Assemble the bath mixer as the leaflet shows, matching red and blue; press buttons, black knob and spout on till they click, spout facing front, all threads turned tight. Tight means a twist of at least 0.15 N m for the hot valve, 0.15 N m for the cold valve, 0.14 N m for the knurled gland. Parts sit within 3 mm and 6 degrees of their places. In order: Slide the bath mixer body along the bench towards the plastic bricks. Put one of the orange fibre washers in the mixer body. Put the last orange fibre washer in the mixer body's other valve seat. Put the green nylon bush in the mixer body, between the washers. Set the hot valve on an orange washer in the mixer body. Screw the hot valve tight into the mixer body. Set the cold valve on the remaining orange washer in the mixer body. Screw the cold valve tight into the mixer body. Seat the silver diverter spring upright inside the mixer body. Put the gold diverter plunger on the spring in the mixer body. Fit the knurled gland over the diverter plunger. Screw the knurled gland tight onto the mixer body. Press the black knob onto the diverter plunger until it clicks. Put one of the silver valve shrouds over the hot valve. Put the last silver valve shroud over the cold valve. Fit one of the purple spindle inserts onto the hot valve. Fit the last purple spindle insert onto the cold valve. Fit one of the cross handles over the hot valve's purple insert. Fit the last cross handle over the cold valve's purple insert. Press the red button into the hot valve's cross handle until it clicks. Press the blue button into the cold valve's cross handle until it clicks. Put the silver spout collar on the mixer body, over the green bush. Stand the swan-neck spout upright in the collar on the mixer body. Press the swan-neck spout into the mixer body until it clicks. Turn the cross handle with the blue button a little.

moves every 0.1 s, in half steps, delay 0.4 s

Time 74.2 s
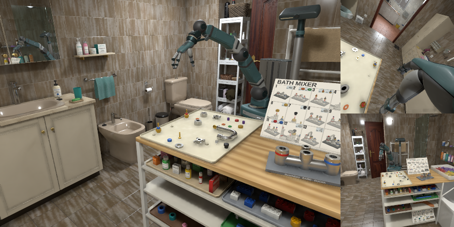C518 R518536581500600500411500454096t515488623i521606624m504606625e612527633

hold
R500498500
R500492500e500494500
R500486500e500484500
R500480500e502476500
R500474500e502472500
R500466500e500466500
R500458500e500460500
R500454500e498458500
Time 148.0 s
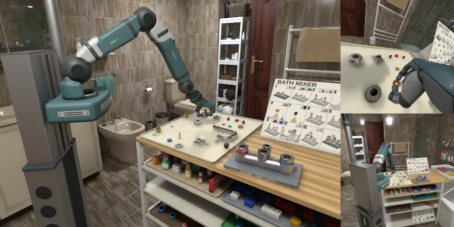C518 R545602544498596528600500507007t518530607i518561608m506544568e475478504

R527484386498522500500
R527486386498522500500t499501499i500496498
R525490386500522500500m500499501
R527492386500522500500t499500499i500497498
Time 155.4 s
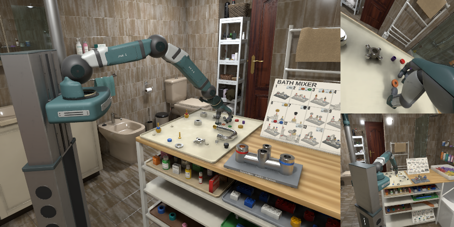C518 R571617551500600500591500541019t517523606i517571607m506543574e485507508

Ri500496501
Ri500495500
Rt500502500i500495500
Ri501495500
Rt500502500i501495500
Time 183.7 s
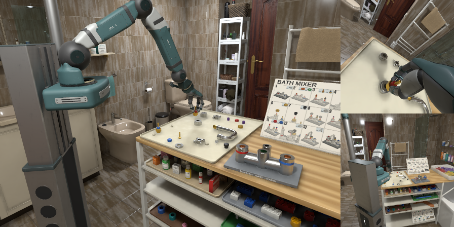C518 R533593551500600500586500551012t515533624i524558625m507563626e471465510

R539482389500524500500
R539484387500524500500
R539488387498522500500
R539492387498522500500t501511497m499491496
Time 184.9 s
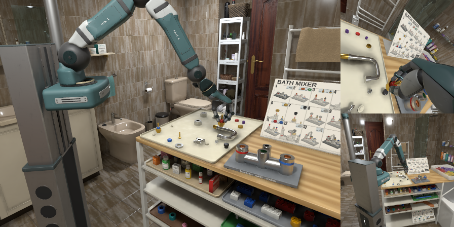C518 R555584484500600500600500504010t515534624i524559625m506560624e477459477

R527508412500514500500
R515520445500508500500
R507520475
hold
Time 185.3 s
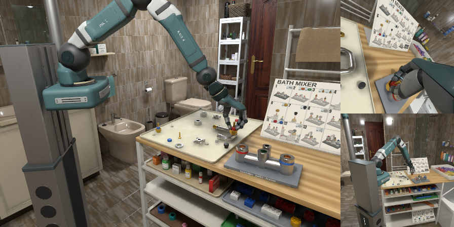C518 R563585462500600500599500490010t515534624i524559625m506559624e479463467

R500502496
R498500498500500500500
hold
R500498500
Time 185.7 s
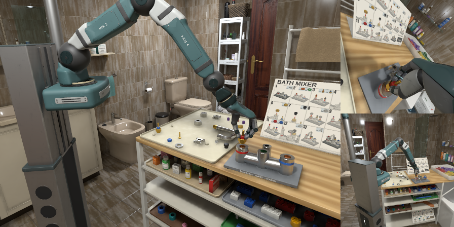C518 R567588449500600500598500482010t515534624i524559625m506559624e481468461

hold
hold
hold
R500502500498498498500
R500506502496496498500
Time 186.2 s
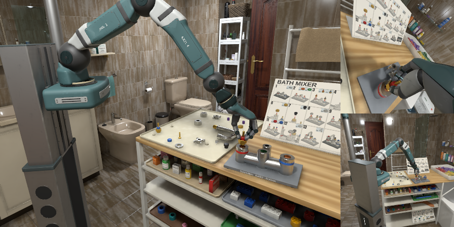C518 R567588449500600500598500482010t515534624i524559625m506559624e482468461

R500508502496496498500
R500510502496496498500
R500512500
R500512500i499493498m500497499
R500508500
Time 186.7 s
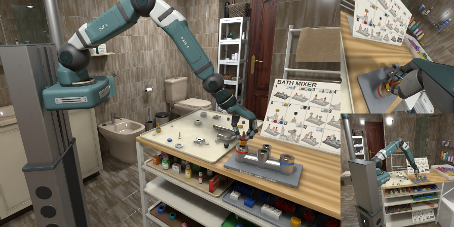C518 R567589449501600498599499484010t515534624i524559625m506559624e482468461

hold
hold
Rt500506498i499497499m500499500
Rt500501500i500501500m499500500
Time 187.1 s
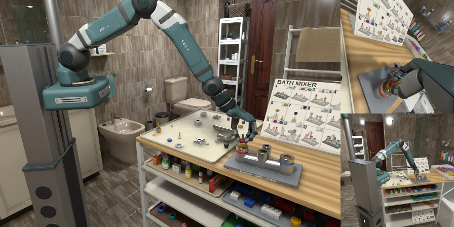C518 R567591449502600497599498486010t515533624i524559625m506559624e483470461

Rt500498500i500502500m500502500
Rt500496500i500505500m500504500
Rt500489500i500512500m501512500
Rt500475500i500523500m500524501
Rt501468499i500526500m500531501
Rt500480500i500519500m500520501
Rt500492500m500508500
hold
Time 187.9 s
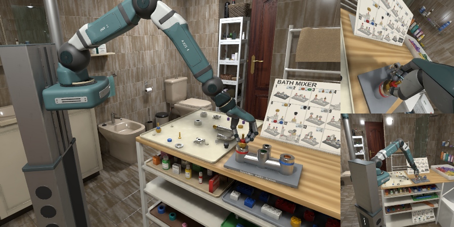C518 R567591449502600497599498486020t515529624i524564625m506563624e483470461

Rt500501500
Rt500501500
hold
hold
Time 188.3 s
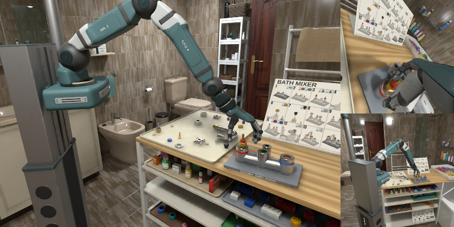C518 R567591449502600497599498486074t515502624i524590625m506591625e483470461

R500498500
hold
R500502500
R500508500502502502500
R502512498504504502500
R502512498504506502500
R508508503504504502500
R521504508502500500500
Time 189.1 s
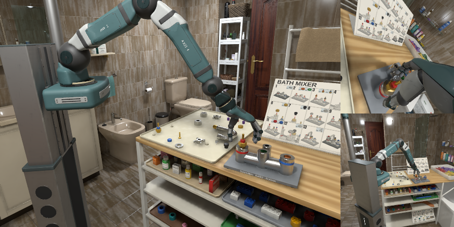C518 R567591449502600497599498486073t515503624i524590625m506591625e483470461

R535502513500496500500
R542502518
R547500513500496500500
R547500497500500500500
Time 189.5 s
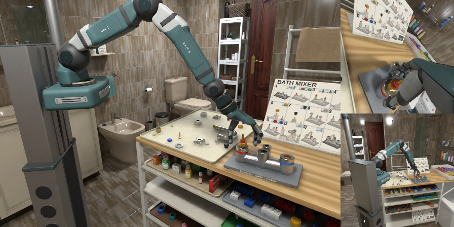C518 R567594449500600500598500483073t515503624i524590625m506591625e484472460

R540500478
R530498463500506498500
R510500457500506498500t495505500
R492498457500506498500
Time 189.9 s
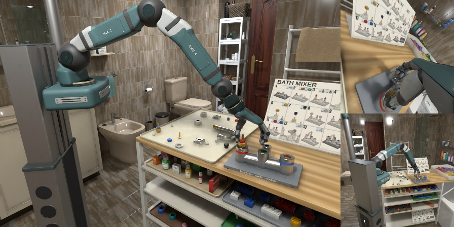C518 R576594452499600500599500485073t515502624i524590625m506591625e487478462

R475502471t487500500
R465500490t490496499
R465500511t493494499
R471500525500496500500t497493499
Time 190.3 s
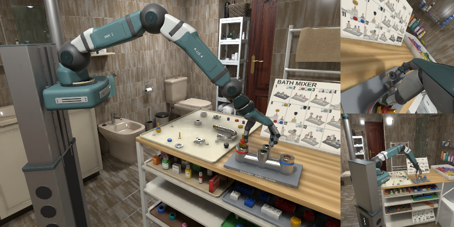C518 R582594446500600500598500481070t525505625i524590625m506591625e488482459

R485500535500494500500t500495500
R502500538500494500500t503496500
R519500534500494502500t506498501
R534500523t509502501
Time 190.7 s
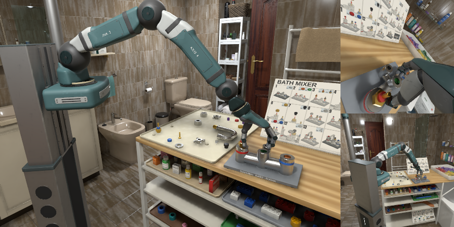C518 R576594443500600500598500480069t510506624i524590625m506591625e486479458

R542500506t510506501
R542500486500502498500t506509501
R527500471500504498500t501509501
R512498461500506498500t498507501
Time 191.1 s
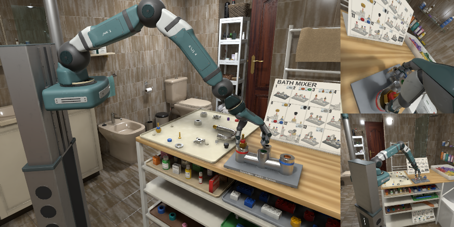C518 R575594450500600500599500484079t507496623i524590625m506591625e487478461

R494498461500506500500t495505500
R477500468500506500500t494501500
R466500483t495498500
R462500500t497496500
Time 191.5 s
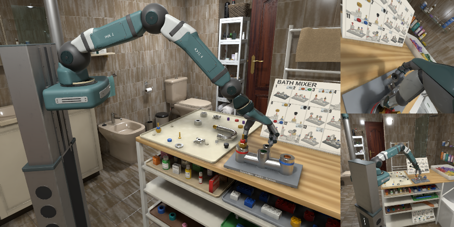C518 R582594449500600500599500484073t521502624i524590625m506591625e488482461

R466500517500498500500t498492499
R477502532500494502500t501491499
R494500540500494502500t504491499
R512500541500494500500t508494500
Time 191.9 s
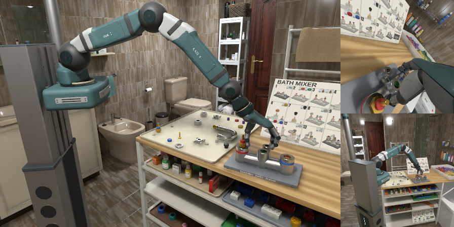C518 R579594442500600500598500479065t516510625i524590625m506591625e487480458

R529498529500496500500t509499501
R541498514t508502501
R541500494t504504501
R532500477500502498500t501506501
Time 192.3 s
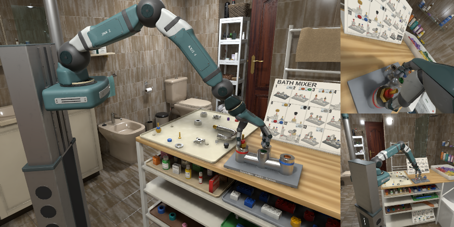C518 R574594447500600500598500483075t508500623i524590625m506591625e486477460

R516500463500506498500t498507501
R500500460500506500500t495507500
R481500464500506500500t492504500
R468500475t492501499
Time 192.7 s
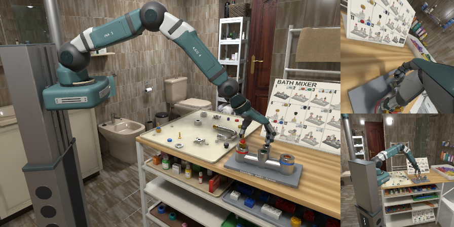C518 R581594451499600500599501485079t520496624i524590625m506591625e488481461

R460500494t494498499
R460500514t495494499
R471500529500496500500t498493500
R488500541500494500500t501492500
